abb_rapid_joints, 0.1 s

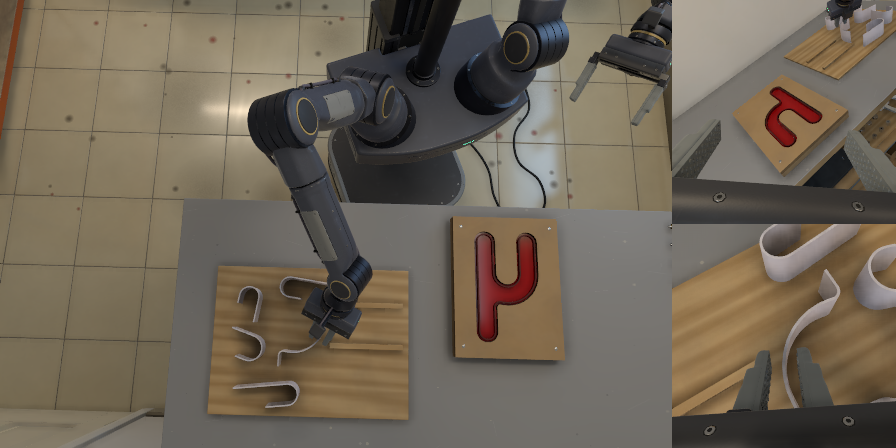R joints 39 26 26 102 98 -42 83, 523 -458 87, 39 -42 -82, -72 -69 1, 22. L joints 6 -40 -15 130 38 63 67, 283 199 316, 62 -67 -41, -78 -47 -42, 110. Torso joints 523. Base. Camera 503 -416 1181, -18 6 -98, 31 95 0
T_ROB_R: MoveAbsJ [38.5,25.7,26.3,101.7,98.4,-42.1,82.9], vmax, fine, tool0;
T_ROB_R: g_MoveTo 22.5;
T_ROB_L: MoveAbsJ [6.1,-40.4,-15.0,130.4,37.7,63.1,67.4], vmax, fine, tool0;
T_ROB_L: g_MoveTo 110.0;
Set_torso [522.8];
Set_base [0.0,0.0,0.0];

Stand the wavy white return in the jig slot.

T_ROB_R: MoveAbsJ [38.3,26.3,25.8,101.9,97.2,-41.7,84.1], vmax, fine, tool0;
